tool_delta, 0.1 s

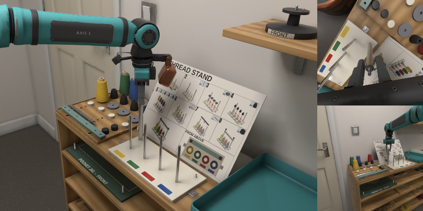R -40 471 965, 0 100 0, -5 0 100, 25. Camera 648, 2 46 89, 100 -4 0

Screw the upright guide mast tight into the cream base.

R501500499500500435500
